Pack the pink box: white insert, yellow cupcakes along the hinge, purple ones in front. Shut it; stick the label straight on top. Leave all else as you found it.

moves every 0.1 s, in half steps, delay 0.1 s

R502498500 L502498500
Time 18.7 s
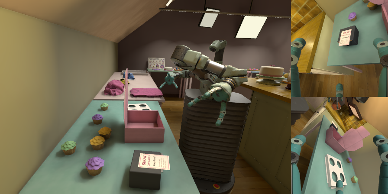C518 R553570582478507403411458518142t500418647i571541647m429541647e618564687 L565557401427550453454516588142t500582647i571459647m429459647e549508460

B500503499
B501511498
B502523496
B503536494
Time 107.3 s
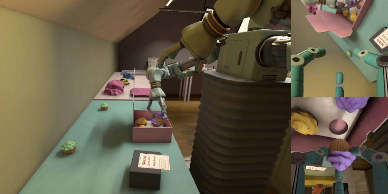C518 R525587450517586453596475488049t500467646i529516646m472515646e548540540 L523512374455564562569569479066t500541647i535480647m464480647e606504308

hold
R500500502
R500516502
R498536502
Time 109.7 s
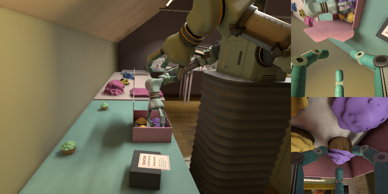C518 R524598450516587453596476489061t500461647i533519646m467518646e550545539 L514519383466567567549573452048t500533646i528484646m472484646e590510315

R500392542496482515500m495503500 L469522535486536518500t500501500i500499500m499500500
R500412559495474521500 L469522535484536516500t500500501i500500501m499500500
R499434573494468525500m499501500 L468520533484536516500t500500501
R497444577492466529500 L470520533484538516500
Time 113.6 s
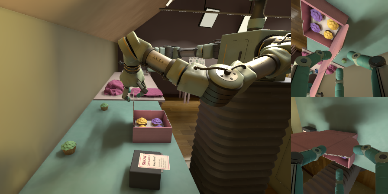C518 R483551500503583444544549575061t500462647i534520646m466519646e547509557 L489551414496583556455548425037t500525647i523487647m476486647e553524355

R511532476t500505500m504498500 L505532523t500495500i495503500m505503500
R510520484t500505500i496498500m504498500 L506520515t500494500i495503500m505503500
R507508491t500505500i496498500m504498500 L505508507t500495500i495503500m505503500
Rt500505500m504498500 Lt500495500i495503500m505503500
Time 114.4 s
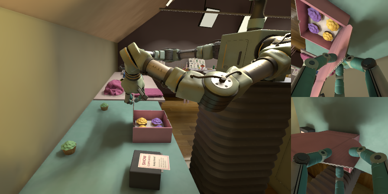C518 R484557496503583444544549575041t500474647i526515646m475515646e547512557 L489557419496583556455548425011t500513647i512493647m487493647e553527357

Rt500505500i497498500m504497500 Lt500495500i498501499m506503499
Rt500505500i497498500 Lt500500499m506503499
Rt500505500i497498500m504497500 Lt500499499i497502499m504502499
Rt500505500i497498500m504498500 Lt500493496i488507494m508505495
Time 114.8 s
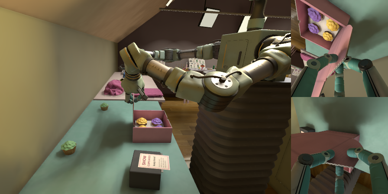C518 R484557496503583444544549575029t500481647i522513646m480512646e547512557 L489557419496583556455548425004t500510647i510494647m492496648e553527357

Rt500505500i497498500m504498500 Lt500486493i481511488m516509488
Rt500505500i497498500m504498500 Lt500482490i477513483m521512483
Rt500505500i496498500m504498500 L504496497m520511485
Rt500505500m504498500 Lt500484491
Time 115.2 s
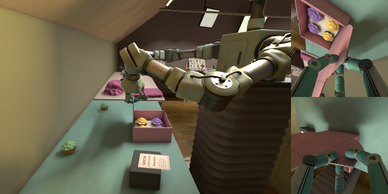C518 R484557496503583444544549575019t500487647i518511646m484509646e547512557 L489557419496583556455548425000t500507646i509495647m494497646e553527357

Rt500506499i496498500m504497500 Lm520510486
Rt500506499i496498500m504497500
Rt500505500i496498500m504497500
Ri496498500m501500500
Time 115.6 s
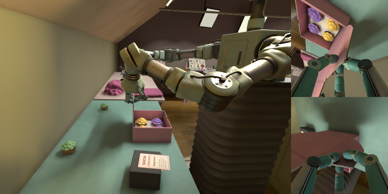C518 R483557496503583444544549575009t500493647i514508646m488507647e547512557 L489557419496583556455548425000t500507646i509495647m494497646e554527357

Ri496498500
Ri496498500m500500499
Ri496497500
R508498499501508496500i496497500 L506496499500494498500
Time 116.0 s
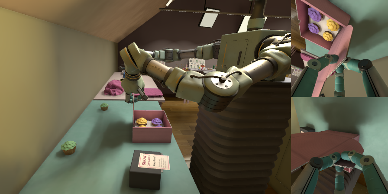C518 R484557496503583444544549575005t500494648i510506647m488507647e547512557 L489557419496583556455548425000t500507646i509495647m494497646e554527357

R512498498501516494500i496497500 L512496500501486496500
R520498499501526490500i495497500 L520496501503474490500
R526498498500534486500t500506497i495497497m505497498 L525496502504464485500
R528498496499540482500t500510495i490494493m510494495 L527496504504460483500
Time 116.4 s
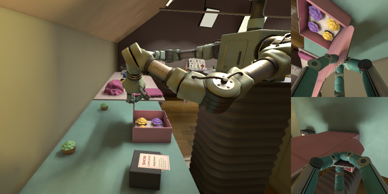C518 R485557496500583444554547570003t500494648i507504648m488507647e550513560 L491557419493583556465550421000t500507646i509495647m495497646e556528354

R525496494497542482500t500514492i486492489m514491491 L525496506504458483500
R525496492497540482500i484491489m514490491 L523498507504460483500
R525496490497540482500t500514491i482490488m515489490 L522496511506460483500
R524496486495540482500t500515491i480489486m516487489 L520496513508460483500e509510493
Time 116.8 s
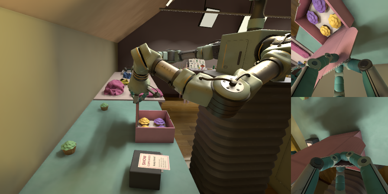C518 R489557496495583444575540553000t500497646i508504647m491508645e554515564 L494557419488583555491554416000t500507646i510497647m496497645e558528349

R522496483495540482500t500517489i478488484m517485487 L521496517510458482500
R523496478493540483500 L521498519510458482500
R523498476493540483500 L522498523510458484500
R523498476491540483500t500516490 L522500525512460484500
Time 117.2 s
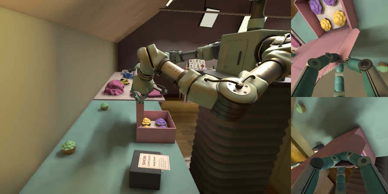C518 R492557495490582444589532531000t500497646i508504647m492508645e557516567 L497557421482582554518557420000t500508646i510497647m495498646e561529346

R525498474489542483500e513526504 L522502525512460486500t500484490
R526502474488542488500 L526504525514460488500m520509485
R530504473486542490500 L530506526515460492500m521508485
R535506475487542492500 L534510527517460493500i477513484m521506486
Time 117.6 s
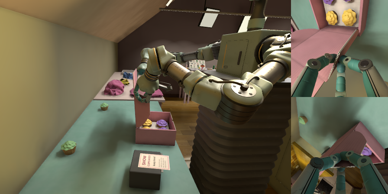C518 R496557492482580443597525505000t500497646i508503646m492508645e562520570 L500557424474580554542560432001t500508646i510495647m492501645e563531344

R537510474485542494500 L534512527517460493500i476514483
R535512475483540494500 L534514527519462495500m522505487
R530514473481540493500 L530514528519462495500i477516482m522504487
R528516474478538491500 L528514528523464495500
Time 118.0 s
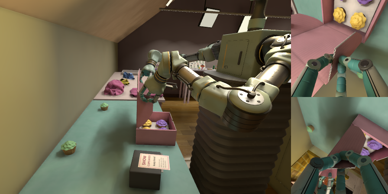C518 R502558489470576442595521478000t500497646i509502646m492509645e568524574 L506558428462576553559564451002t500507646i510493648m492501644e567536342

R527516476476538491500 L524514527525464494500i476517481m522503488e524552513
R525514478475538492500 L522512525527464494500e527556516
R523514478476536491500m517483486 L522512525525466494500i476518481m522502489
R519512479478530491500 L519510521523472495500
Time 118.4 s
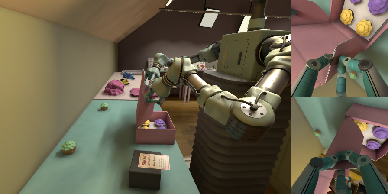C518 R505560486460570441589513456001t500497646i509501646m491510646e572528575 L509560431453571553569567472002t500507645i510493648m492501644e571542343

R515510482483522492500m517482485 L515508518519478495500i477520480m522501489
hold
R506504489m517481485 L506502511i477521480m522500490
hold
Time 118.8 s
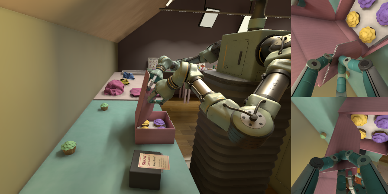C518 R507561485454566441581505441002t500497646i509501646m491511647e576532576 L511561433446566552574567491003t500507645i511493649m492501644e574548345

Li476521479m523499490
Li477522479m523498490
R503502492498498498500 L503502508504502499500
R502502488493502495500 L502502512508498499500m523497491
R502504484489508492500 L502502516513492494500i477523478
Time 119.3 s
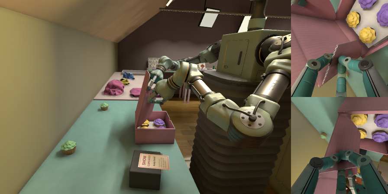C518 R508561484453566441580504441002t500497646i509501646m491511647e576533575 L511561433446566551574567492003t500507645i511493649m492501644e574549346

R501506480482516486500 L503504522523484491500m522496491
R505510477478522485500 L506510525529480492500m522496492
R523522478478518501500m520483484 L524522525525484506500m522495492
R544534483483508519500 L544534522517494522500i476524478m522494493
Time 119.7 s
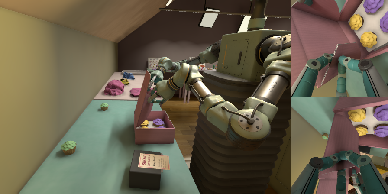C518 R507562483451564440574494433002t500496646i509501646m490512648e576536574 L511562435443564552577564505003t500506645i511493649m491502644e575552348

R561546491492496531500 L561546513505504532500
R564548499503486532500 L562550507495512533500i478525478
R555544502513480531500e553508518 L553548502485520533500t500486492
R541540504518476530500e537500515 L540544498478524529500m523493492
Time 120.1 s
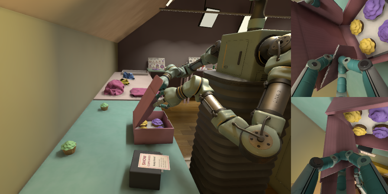C518 R516570483441552439574503432002t500496646i508502646m491512648e591543577 L520569437433552553565576508002t500506645i509493648m491502644e592565348

R531536506522474529500e532504510 L531542493474526526500
R527538506524472529500i478490485e533512505 L527540492471526524500
R524536509526472528500e533514501 L527540490469528525500
R524538509526472528500e532514499 L525540490470526527500
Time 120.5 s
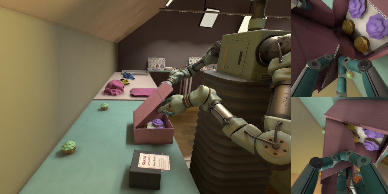C518 R521576485441551438580526445002t500497646i508502646m491512648e598545579 L525576435433550555552584486001t500505645i509493648m491502644e597565343

R524546509524474529500e536520497 L525548490472524526500
R525556508522478527500e540524494 L525556492475522526500
R523560507517484522500e541532488 L523558495481516521500
R521552505511490517500e536530487 L520550497488512516500
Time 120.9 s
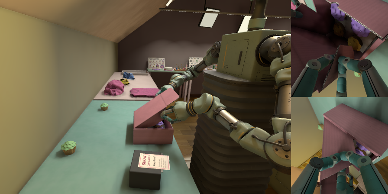C518 R525585487440549437580546461002t500497646i507503646m488511648e605549578 L529585433432549555536587466001t500506645i509494648m491502644e603565340

R512532502505494509500e523522489 L512534500495506509500
R508516501 L506516501499504504500
hold
hold
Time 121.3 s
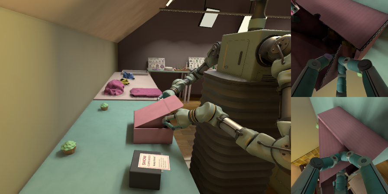C518 R527590487439548437577553465002t500497646i507504646m488511648e610552576 L531590433431547555530587462001t500506645i510494648m491501645e606566340

hold
Lt500489494i481516485m517498494
Rt500507494i487493490m516487488 Lt500496498i494507496m506499498
Rt500492499i501501497m503495495 Lt500501500i501500500m499500500
R502498498t500484501i512507501m493501498 Lt500502500i502499500m498499500
Rt500482502i512508502m492503499 Lt500503500i503499500m498498500
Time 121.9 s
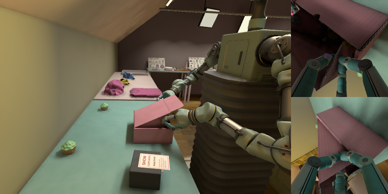C518 R527591487439548437578552465009t500490644i510505644m486509646e609552576 L531590433432547555529587461005t500507645i511493648m488501645e606566340

Rt500483502i511507502m492504500 Lt500504500i503499500m498498500
Rt500493501i505504501m496502501 Lt500514501i509495499m492491501
Ri504503501m499500500 Lt500517501m492490501
Rt500501500i504503501 Lt500512501m494491501
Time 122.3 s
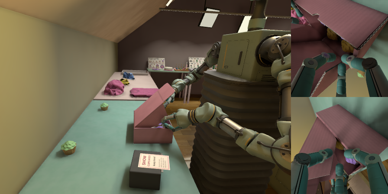C518 R527590487440548436578552466030t500475647i518510646m479512647e609552577 L531590433432548556529587461019t500517646i516490648m484496646e606566340

Ri505504502 Lt500504500i503499499
R506496499 L506496497t500503501
R519486503i505505502 L520486497m499498500
R538472509i506505502e536494509 L538472494t500503501
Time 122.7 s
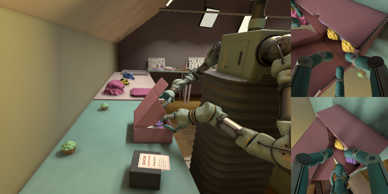C518 R528590487440548436578552466031t500476647i519511646m479512646e609551577 L532590433432548556529587461031t500523646i521488646m480489646e606566339

R555458516e557486514 L557458490m500499500
R563452527i501500500e569478518 L566452478t500499500
R548462552i498498499e561454531 L556462453
R525478575i497498499e545430544 L536478428
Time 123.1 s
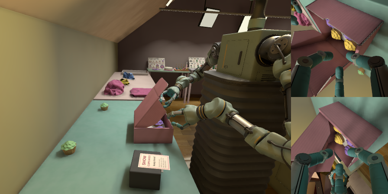C518 R537583492440548436578552466033t500476647i523514647m479512646e621547581 L542583430432548556529587461031t500524647i521488646m480488646e612563334

R505488592 L521490408
R497492591 L513492409
R497494563i499499500 L509494436
L506496469
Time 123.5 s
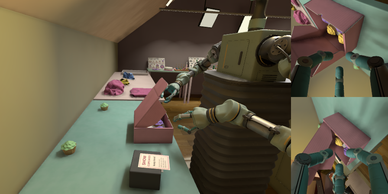C518 R538582506440548436578552466032t500476647i521512647m479512646e623533588 L545581416432548556530587461031t500523646i521488646m480488646e619553324

hold
R502498502
hold
hold
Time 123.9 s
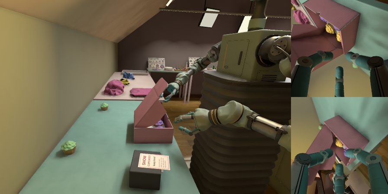C518 R538582509440548436578552466031t500476647i520512647m479512646e622528590 L545581414432547556529587461031t500523646i521488646m480488646e621549321

hold
hold
hold
L502500500
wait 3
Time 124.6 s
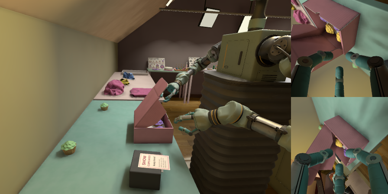C518 R538582508440548436578552466031t500476647i520512647m479512646e622528590 L545582414432547556529587461031t500523646i521488646m480488646e621550321

R489486510497502494500
R475476520494502487500
R469472525494504485500
R473476522494502487500 L500498500
R482480515494502489500
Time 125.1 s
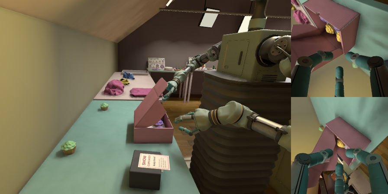C518 R534579511442550436581546464031t500476647i520512647m479512646e616521592 L545582414432547556529587461031t500523646i521488646m480488646e621550321

R484480514496502488500
R486480512496502488500
R482480517496504488500
R481480521496504486500
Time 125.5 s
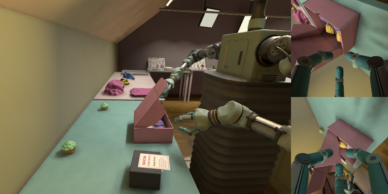C518 R530576514445553435583539461031t500476647i520512647m479512646e608510593 L545582414432547556529587461031t500523646i521488646m480488646e621550321

R477478522494504485500
R477476522491502483500
R469470525489504479500
R461462534488506473500
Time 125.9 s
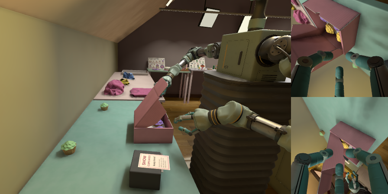C518 R526572518449556434586529457031t500476647i520512647m479512646e606506594 L545582414432547556529587461031t500523646i521488646m480488646e621550321

R451456539488506471500
R453456539490506475500
R466466529493504481500
R482480517
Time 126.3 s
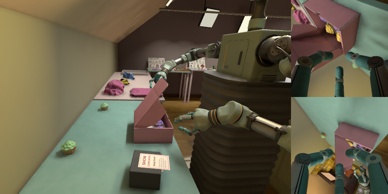C518 R517566525456559432587512453031t500476647i520512647m479512646e604510593 L545582414432548556529587461031t500523646i521488646m480488646e621550321

hold
hold
hold
B499499502
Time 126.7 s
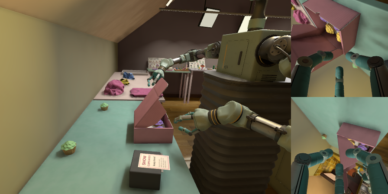C518 R516564526457559432587508452031t500476647i520512647m479512646e604511593 L545582414432547556529587461031t500523646i521488646m480488646e621550321

B498495510
B496490521
B493483534
B490477545
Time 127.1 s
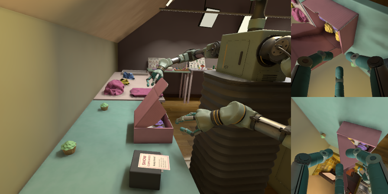C518 R513564524460560431589508456031t500476647i520512647m479512646e601511594 L547582412430547553531588463031t500523646i521488646m480488646e625550322

B489471556
B488466565
B486463572
L498498502 B485460577
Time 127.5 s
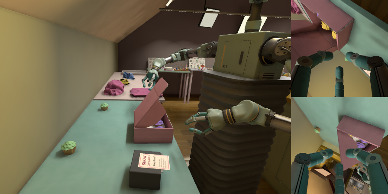C518 R505564514474560424596508474031t500476647i520512647m479512646e576511599 L559582412421547539537587469031t500523646i521488646m480488646e655550339

B485458581
R502496500 B486457583
B485458583
B485459580
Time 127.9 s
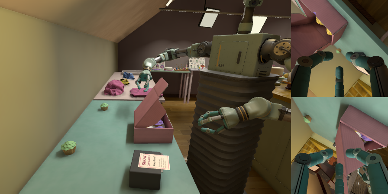C518 R498564502490559420599508494031t500476647i520512647m479512646e554511600 L572581413415547522543587477031t500523646i521488646m480488646e677550357

B486461576
B487463570
B488468563
B490473554
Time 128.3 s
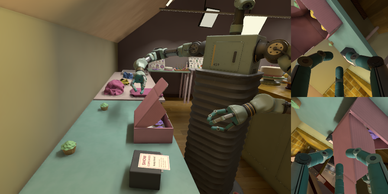C518 R493564487509559420598508517031t500476647i520512647m479512646e522511594 L586581417412548502547587488031t500523646i521488646m480488646e703550391

B492478543
R506496497500500500500 B494484531
B496491519
hold
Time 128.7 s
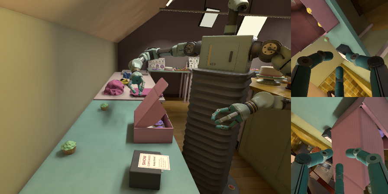C518 R492564481517559421596508526031t500476647i520512647m479512646e510511589 L591581420412548493548587492031t500523646i521488646m480488646e711549405

hold
hold
hold
hold
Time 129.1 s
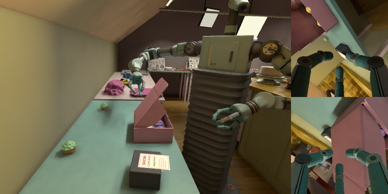C518 R493564480517559421596508526031t500476647i520512647m479512646e510511589 L592582419412547493548587493031t500523646i521488646m480488646e711549405

R490512485502500498500t500498500i502501500m499501500 L484480513506504497500t500502500i501499500m498499500
R476528463503502493500t500496500i504502500m496502500 L465464521512508496500t500506500i504497500m495498500
R460548435504502489500 L440442531519514493500i504497500
R450558418506504485500 L425430537525516492500m497498500
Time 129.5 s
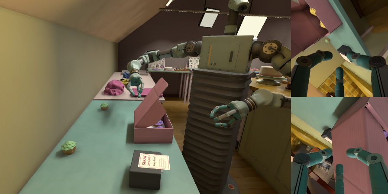C518 R490567476518560422596506526036t500473647i522513647m477513646e510518586 L588578422413549497549587495037t500527647i523487646m477487646e708550403

R446566409506504483500i501501500m499501500 L417420542529520490500
R446566409508506483500 L418420546533522489500
R451568412508504485500 L420420546533524489500
R460568417506504487500 L422422546535522489500
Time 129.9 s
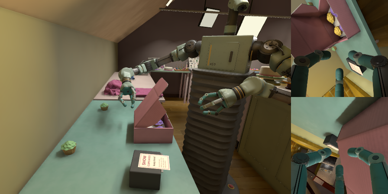C518 R479581458523561424597493523040t500472647i524514647m476514647e506538561 L571563430418553520555583506042t500529647i525485646m475485646e682545390

R482568432505502491500 L425424543535524489500
R501562449 L427428541535522489500
R508540475502502500500 L427428541535524489500
R507516491 L424426544535522489500
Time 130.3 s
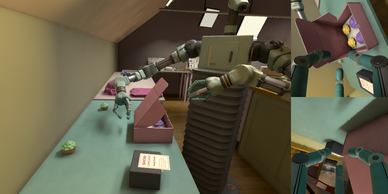C518 R477593448525561425597488523040t500472647i524514647m476514647e506545547 L557551438426552542562577515042t500529647i525485646m475485646e662536383

L420422546535522489500
L418422548533522491500
L414426549531520491500
L414438549527518492500
